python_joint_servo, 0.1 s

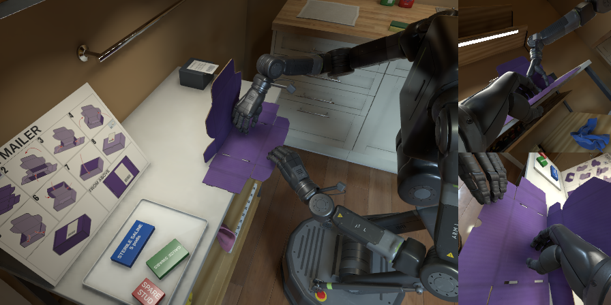R joints 50 23 -54 87 61 -69 -24, 499 -42 839, 3 -7 -100, 35 93 -6, 26, tips 15 27 124, 21 68 126, 4 68 125, -13 68 121, -27 70 109. L joints -19 19 -17 110 -52 21 63, 363 63 825, 64 -55 -54, -41 36 -84, 28, tips 15 -25 124, 21 -69 125, 4 -68 125, -12 -69 122, -27 -71 109. Torso joints 309. Base. Camera 290 770 1539, 23 -67 -70, -94 -35 2
right.servo_j([0.875, 0.407, -0.940, 1.513, 1.070, -1.203, -0.426])
right.gripper.move(0.026)
right.move_thumb(0.015, 0.027, 0.124)
right.move_index(0.021, 0.068, 0.126)
right.move_middle(0.004, 0.068, 0.125)
right.move_ring(-0.013, 0.068, 0.121)
right.move_little(-0.027, 0.070, 0.109)
left.servo_j([-0.326, 0.338, -0.294, 1.919, -0.901, 0.371, 1.094])
left.gripper.move(0.028)
left.move_thumb(0.015, -0.025, 0.124)
left.move_index(0.021, -0.069, 0.125)
left.move_middle(0.004, -0.068, 0.125)
left.move_ring(-0.012, -0.069, 0.122)
left.move_little(-0.027, -0.071, 0.109)
torso.move(0.309)
base.move(0.000, 0.000, 0.000)

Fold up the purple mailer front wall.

right.servo_j([0.870, 0.402, -0.950, 1.502, 1.062, -1.202, -0.427])
right.gripper.move(0.034)
right.move_thumb(0.014, 0.026, 0.124)
right.move_index(0.022, 0.082, 0.128)
right.move_little(-0.027, 0.071, 0.109)
left.servo_j([-0.241, 0.313, -0.334, 1.860, -0.905, 0.352, 1.102])
